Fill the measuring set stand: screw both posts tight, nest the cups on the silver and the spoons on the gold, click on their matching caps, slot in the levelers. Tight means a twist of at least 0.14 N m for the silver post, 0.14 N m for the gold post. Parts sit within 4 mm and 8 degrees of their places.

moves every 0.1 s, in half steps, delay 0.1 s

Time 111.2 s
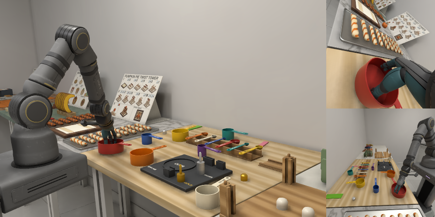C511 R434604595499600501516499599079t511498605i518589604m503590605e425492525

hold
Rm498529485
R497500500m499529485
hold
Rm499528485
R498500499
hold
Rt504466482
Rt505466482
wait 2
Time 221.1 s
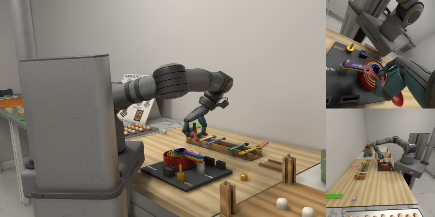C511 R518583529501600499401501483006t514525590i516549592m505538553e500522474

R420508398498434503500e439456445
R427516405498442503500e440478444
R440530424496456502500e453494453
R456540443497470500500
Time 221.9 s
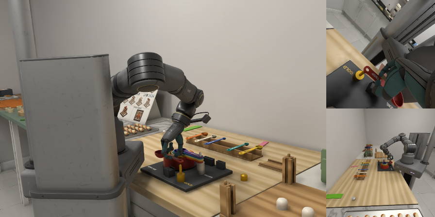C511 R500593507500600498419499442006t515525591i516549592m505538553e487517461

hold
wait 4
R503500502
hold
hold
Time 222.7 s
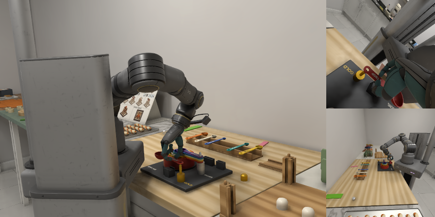C511 R501593507500600498419499442006t515525591i516549592m505538553e487518461

hold
R496502502496498495500
R494504501495496491500
R494504501496496492500
R497504500
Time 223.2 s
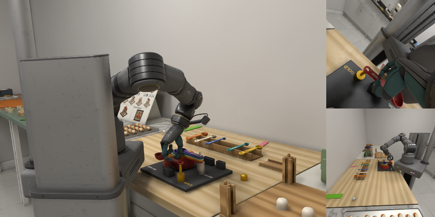C511 R500593507504600496420501440006t515525591i516549592m505538553e487517462

R499502502
hold
hold
R500502503
R500506503500502500500
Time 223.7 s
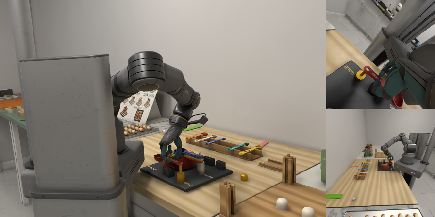C511 R500594507505600495420501440006t515525591i516549592m505538553e487517462

R500508503
R500510503
hold
hold
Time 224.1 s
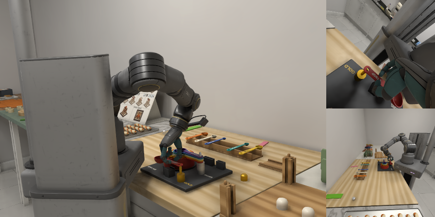C511 R500596507505600496419501441006t515525591i516549592m505538553e488517462

hold
R501498498505500504500
R501496498509498507500
R501498498
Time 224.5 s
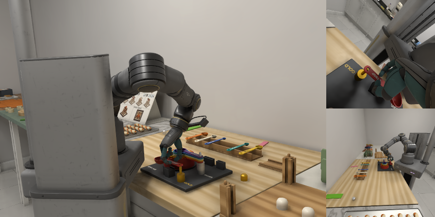C511 R500595506503600498420501441006t515525591i516549592m505538553e487518461

R500502500
R500504503
hold
hold
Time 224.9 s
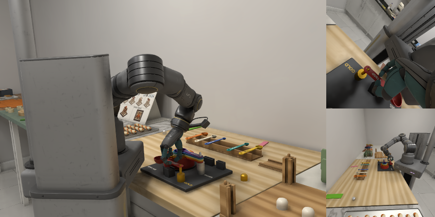C511 R500596506502600500420501440006t515525591i516549592m505538553e487518461

hold
R500506503497502500500
R500514503496502499500
R500518503
R499520502
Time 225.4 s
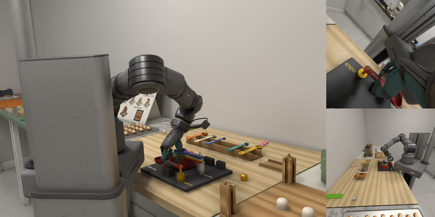C511 R500598507502600498419500441006t515525591i516549592m505538553e488519462

R499520502
R499520502
R500514503
R500510503t501504498i500496498
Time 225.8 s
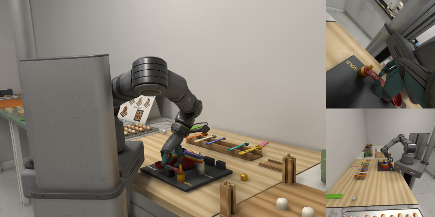C511 R500601506502600498419500441006t515525591i516549592m505538553e490520462

Rt500501499i500499499
Rt500499500i500501500
Rt500498500
Rt500497500i500502500
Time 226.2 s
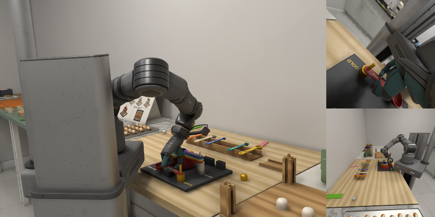C511 R500602507502600498419500441006t515525590i515550592m505538553e490521462

Rt499496500i499506500m500500502
Rt499496500i499508500m500500505
Rt500498500m500499506
Rm500499506
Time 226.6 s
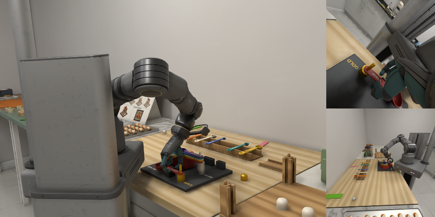C511 R500602507502600498419500441014t514520590i515556592m505537556e490521462

Rm500500504
R500496500m500500503e498506496
R500486500
R500474503
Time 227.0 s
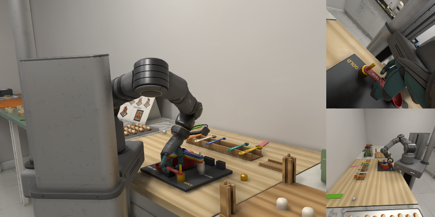C511 R500602506502600498419500441015t514520590i514558592m505537561e489521462

R500462503
R500456503
R500466500
hold
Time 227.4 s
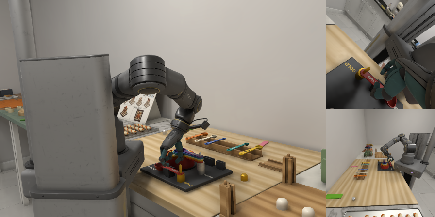C511 R500595507502600498419501441015t514520590i514558592m505536562e487517461

hold
R500500503
hold
R501498506500502500500t499498500i499502500
R505484516500504500500
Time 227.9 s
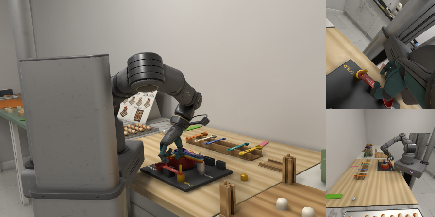C511 R500594507502600498419500441015t514520590i514559592m505536562e487517461

R509470535500510500500
R515466562500518500500
R523472588500528500500e550510546
R529482613500540500500
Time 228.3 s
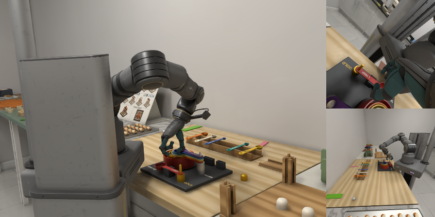C511 R502589516502600498414501450018t514518590i514560592m505536562e492517466

R532490628502550501500
R533496634502556501500
R533500637503560500500
R533500637503564500500e542524570
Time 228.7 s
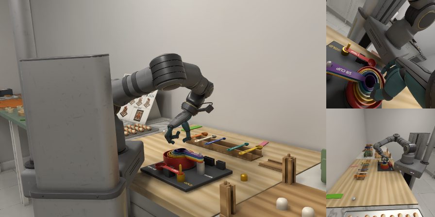C511 R508587540501600497402500481018t514518590i514560592m505536562e503520481

R534502635503566500500e536526568
R534502635503568500500e529522568
R534502635501568498500e523518568
R533504637502568497500
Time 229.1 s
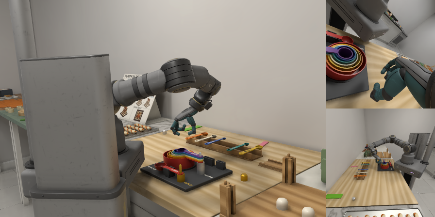C511 R514588565499600498403500523018t514518590i514560592m505536562e509524494

R533506637504566498500
R534510635504564498500
R534514632504560498500
R533520627502554497500
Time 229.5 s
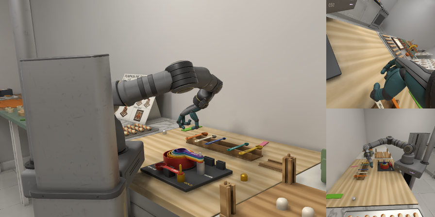C511 R520589590499600499419500559018t514518590i514560592m505536562e511526508

R530528619502546497500
R525536598502534497500
R520540576502524497500e496538560
R515540547501516498500
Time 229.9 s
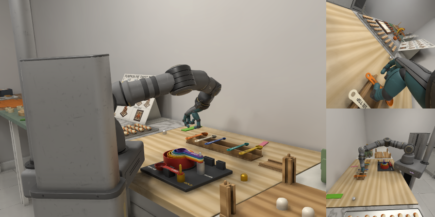C511 R525595608499600499435500576018t514518590i514560592m505536562e510532522

R508534526
R504522511
hold
hold
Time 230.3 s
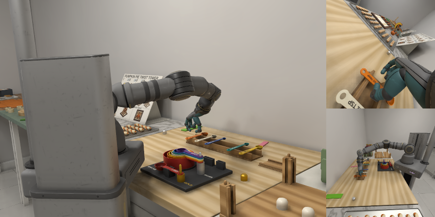C511 R526600612499600500438500579018t514518590i514560592m505536562e510535526

hold
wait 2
R497508500
R494516501501502498500
R494522501
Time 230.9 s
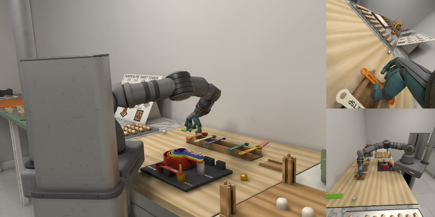C511 R525601612500600500438500579018t514518590i514560592m505536562e510536525

R497522500
R500518500
R500512500
hold
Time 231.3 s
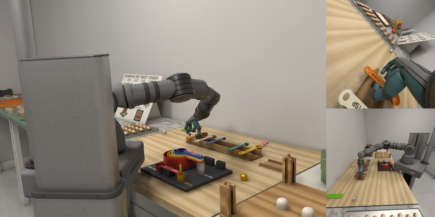C511 R525604612500600500439500579018t514518590i514560592m505536562e510537525

R499502502
Rt501503500i501497500
Rt501505500i501495500
Ri501494500
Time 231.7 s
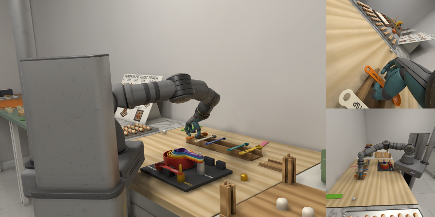C511 R525605612500600500439500579014t514520590i514558592m505536562e510537525

Ri500494500
Rt500502500i500494500
Ri500494500
Rt500502500i501494500
